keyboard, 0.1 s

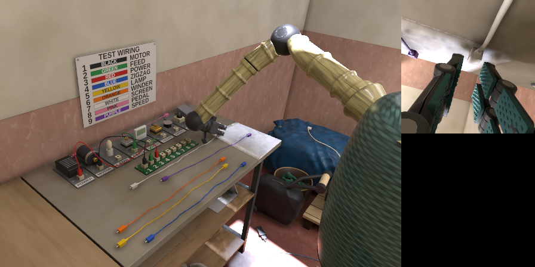R 148 734 1341, 54 50 67, -78 0 63, 24. Base. Camera 773, 4 50 87, 100 -7 0

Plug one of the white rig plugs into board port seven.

> a1 f2
